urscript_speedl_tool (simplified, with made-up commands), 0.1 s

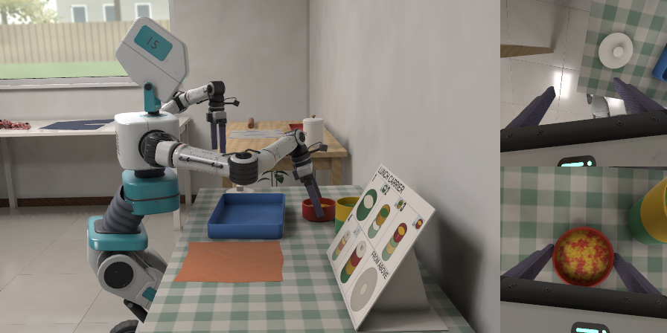R 231 532 1678, 34 94 -4, -13 0 -99, 128. L -145 396 2103, 0 100 0, 31 0 -95, 128. Base. Camera 571, -1 22 98, 100 3 0

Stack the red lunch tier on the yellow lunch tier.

right: speedl(in_tool([0.000, 0.000, 0.000, 0.00, 0.00, 0.00]), a=5)
right: rq_move(36)
left: speedl(in_tool([0.000, 0.000, 0.000, 0.00, 0.00, 0.00]), a=5)
left: rq_move(0)
set_base([0.000, 0.000, 0.00])
